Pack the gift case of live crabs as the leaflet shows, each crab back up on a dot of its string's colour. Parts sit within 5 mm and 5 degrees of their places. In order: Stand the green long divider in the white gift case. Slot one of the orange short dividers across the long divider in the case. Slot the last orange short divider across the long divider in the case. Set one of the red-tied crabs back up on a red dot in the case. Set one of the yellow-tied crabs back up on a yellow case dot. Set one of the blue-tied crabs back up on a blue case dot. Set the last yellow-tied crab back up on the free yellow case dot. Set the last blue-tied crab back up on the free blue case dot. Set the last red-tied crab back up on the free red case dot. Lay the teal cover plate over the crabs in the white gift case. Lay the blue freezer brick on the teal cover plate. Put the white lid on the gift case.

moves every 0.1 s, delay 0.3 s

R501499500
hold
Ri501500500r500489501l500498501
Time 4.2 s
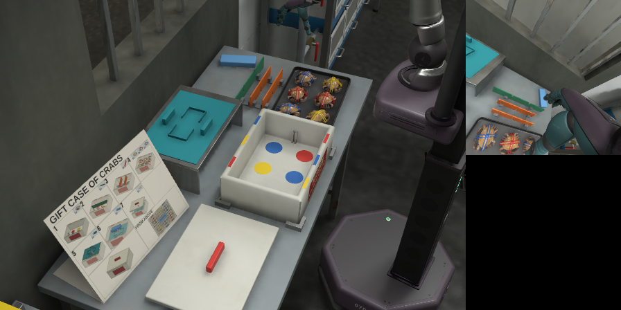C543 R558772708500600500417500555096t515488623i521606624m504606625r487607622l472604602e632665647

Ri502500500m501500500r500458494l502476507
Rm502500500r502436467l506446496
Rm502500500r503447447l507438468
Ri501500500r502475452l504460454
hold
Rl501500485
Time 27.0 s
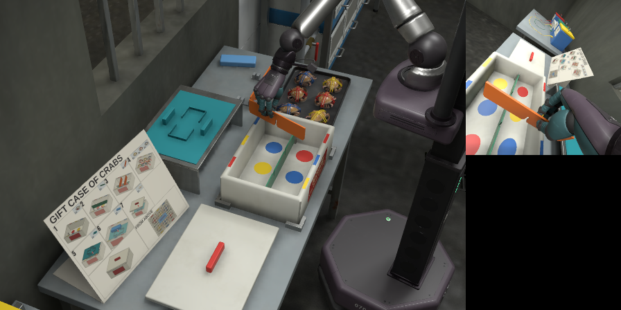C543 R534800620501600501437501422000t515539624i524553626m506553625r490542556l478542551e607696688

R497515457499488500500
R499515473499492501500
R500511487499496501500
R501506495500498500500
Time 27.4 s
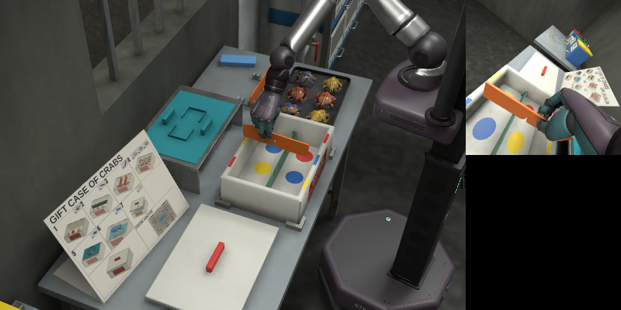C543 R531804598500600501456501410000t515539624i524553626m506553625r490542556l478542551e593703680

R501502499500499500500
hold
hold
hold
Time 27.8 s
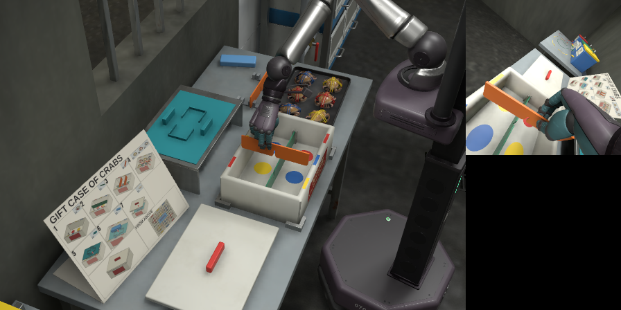C543 R531807593500600500461501408000t515539624i524553626m506553625r490542556l478542551e587709677

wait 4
R502499501
hold
hold
hold
R502504501497501501500i498491497r500501500
R503509501494502501500
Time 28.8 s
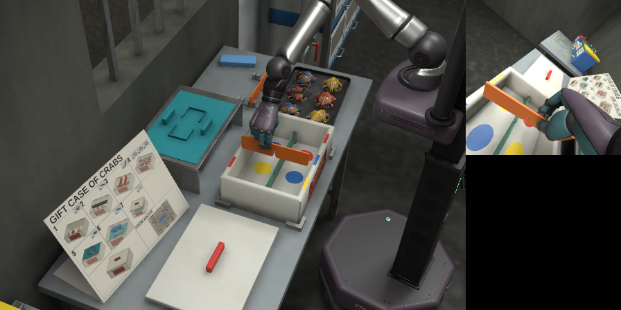C543 R531808593500600500461500408000t515539624i524553626m506553625r490542556l478542551e587709677

R503513501
R502515501
R501520500
R501524500
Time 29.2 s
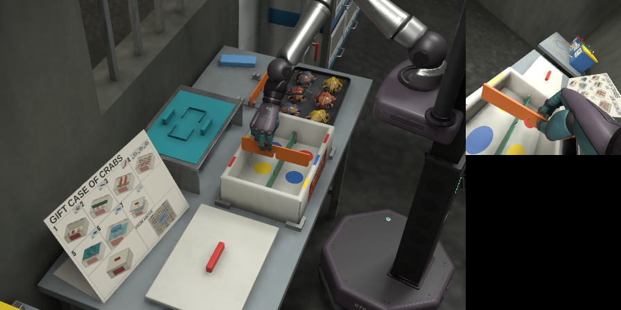C543 R531810593499600496460496408000t515538624i524552626m506553625r490543556l478542551e587711679

R501525501
R502524501
R502520501
R502517500
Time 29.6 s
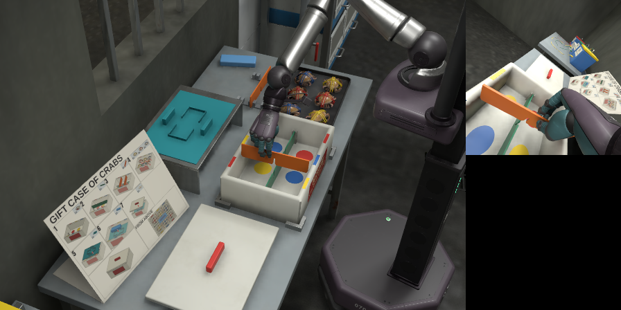C543 R531817593499600495460495409000t514538624i524552626m506553625r490543556l478542551e585716680

R501515500
R501516500
R501517500
R502518500
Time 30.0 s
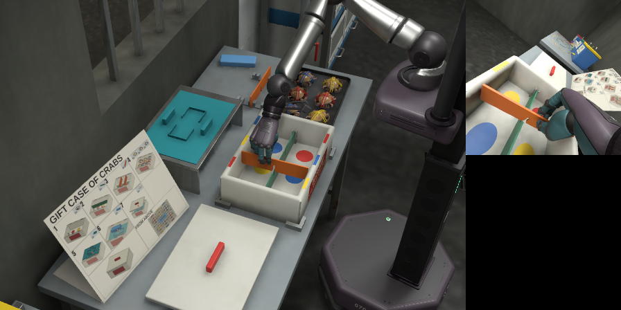C543 R531825593499600495460495409000t514538624i524552626m506553625r490543556l478542551e582721679

R502519500
R502518500
R501515500
R501512501
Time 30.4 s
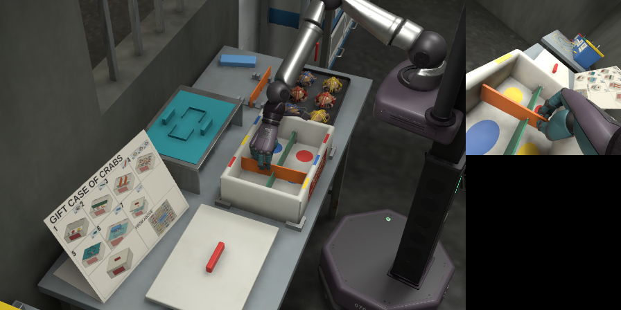C543 R531831593499600495460495409000t514538624i524552626m506553625r490543556l478542551e580725679

R501509501t503513496i497491496m500495498
R502506501
hold
hold
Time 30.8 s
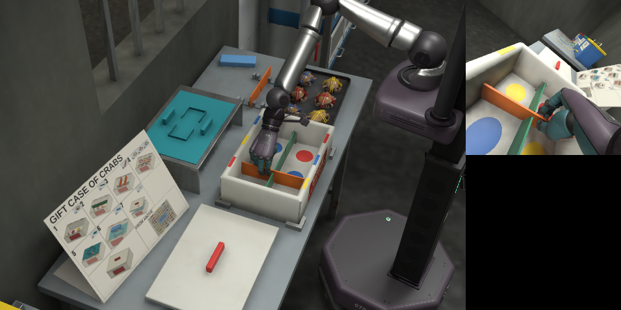C543 R531837593499600495460495409000t515538624i524552626m506553625r490543556l478542551e579730678

R501500501500502500500
R501499501500503500500
R502499501500503500500
Rt502510496i499494497m500496498
R502498501t501503499i500498499m500499499
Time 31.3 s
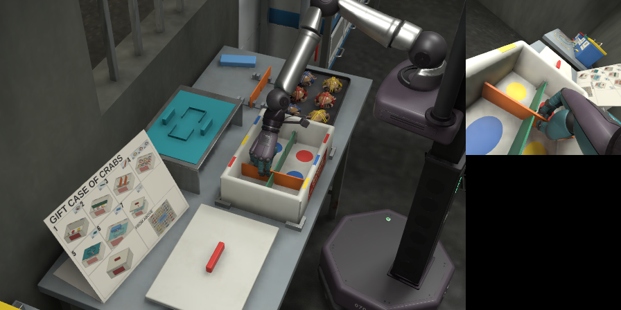C543 R531838593499600495459495409000t515538624i523552626m506553625r490543556l478542551e578730678

Rt500499500i500501500m500501500
R501497500t500497500i500503500m500503500
R501496500t500495500i500505500m500505500
R501491500t500490500i500514500m500510500r500498503l501498502
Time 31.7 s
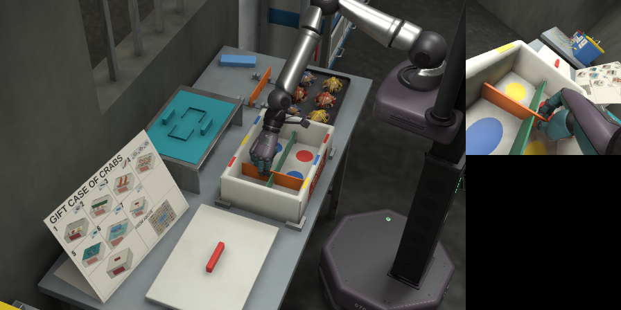C543 R531838594499600495457495410000t515538624i523553625m507553625r490543556l478542551e578729677

R501484501t500493500i500510500r500497504l500499503
R501473502500502500500t500496500i500506500r500498506l500499504
R502464507500504500500l500499503
R502461520500509500500t500501500r500500503l501497504
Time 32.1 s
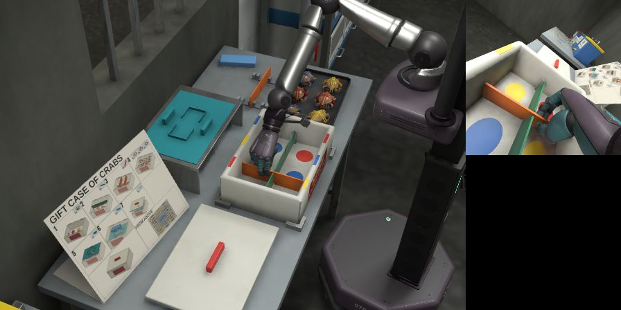C543 R531836594499600495457495410011t515533624i523558626m507559625r490542557l478542551e579728677

R502463536500512500500r500500502l501498503
R502469550500516500500r500500502l501499504
R502475558500518500500r500500502l500500502
R503481561501519500500r500500502
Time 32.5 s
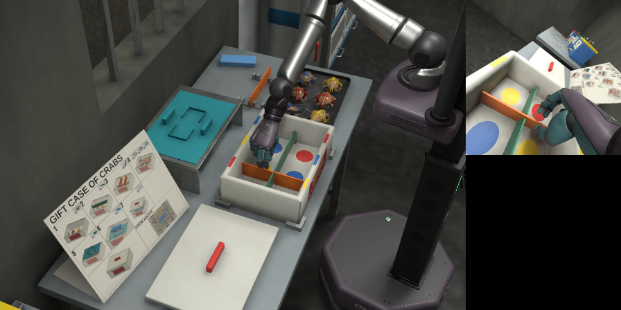C543 R531826596499600495453495412021t515529624i523565626m507565625r490540562l478540556e583718678

R502485562501520499500l500501501
R502488562501520499500r500500501
R502490563501521499500
R503492564501521500500
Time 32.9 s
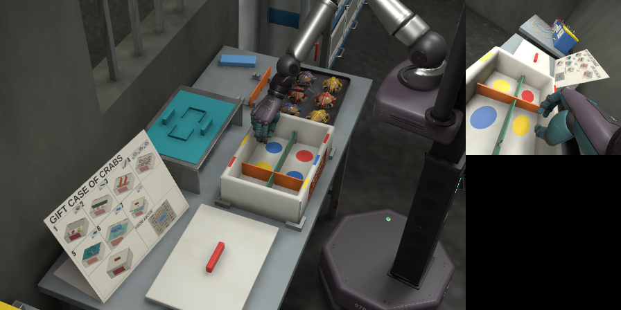C543 R532816615498600496435495424020t515530624i523565626m507565625r490540565l478538559e595706685

R503493564501522500500
R502495564501522500500
R502495564501522499500
R502497564501522499500
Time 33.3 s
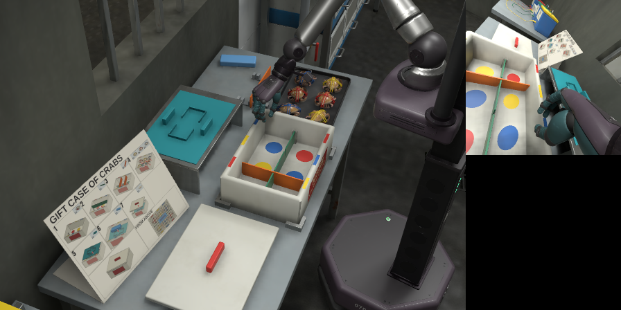C543 R532812638498600497418497443020t515530624i523565626m507565625r490540566l479539560e606698690

R502498564501522499500
R502499564501522500500
R502500564501522500500
R503502564500522500500
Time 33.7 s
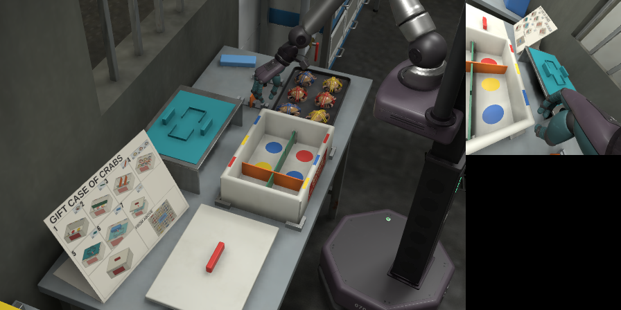C543 R533811661498600499406498467020t515530624i523565626m507565625r490540566l479539560e614693691

R502503564500521499500
R502505564501521499500
R502506563501520499500
R502509562501519499500
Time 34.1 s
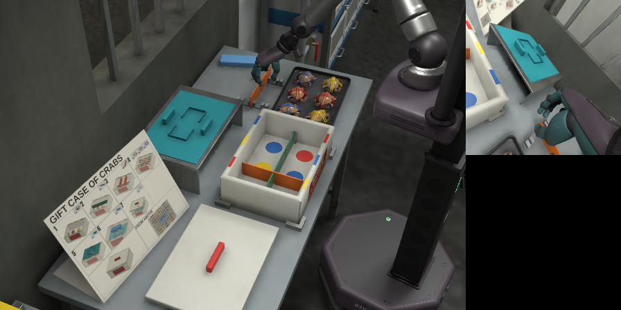C543 R533811684498600499400498494020t515530624i523565626m507565625r490540566l479539560e618692692

R502512561501518500500
R502516555501517500500
R502519545500514500500
R501518530500510500500
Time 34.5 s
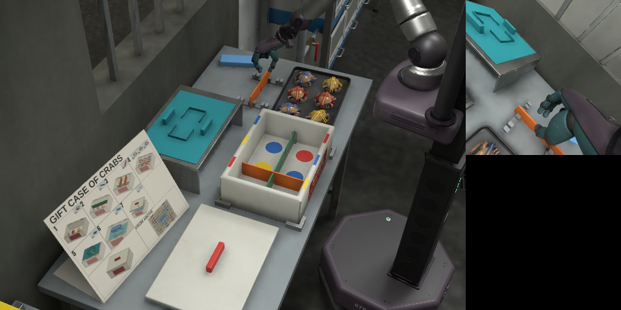C543 R534814706500600500402500519020t515530624i523565626m507565625r490540566l479539560e617694693

R501515516501506500500
R501510506501503500500
hold
hold
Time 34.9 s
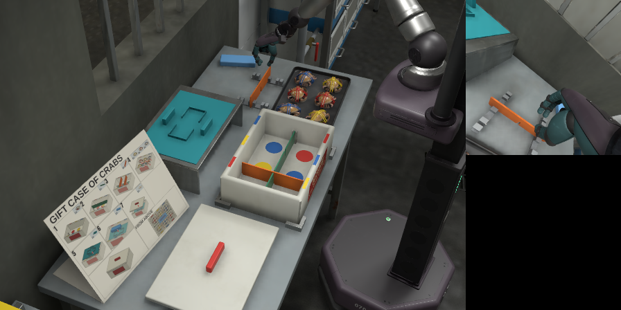C543 R534820724500600500407500536020t515530624i523565626m507565625r490540566l479539560e614700696

R501500500
hold
hold
hold
hold
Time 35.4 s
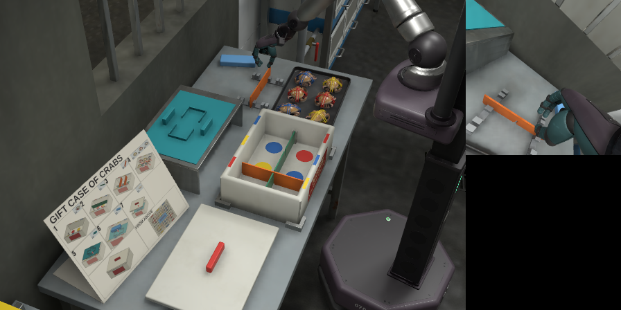C543 R534823725500600500408500539020t515530624i523565626m507565625r490540566l479539560e611701696

hold
R501499499
hold
R500499499
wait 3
R501506499
R500513499
R499523500
R499529501
R500533500
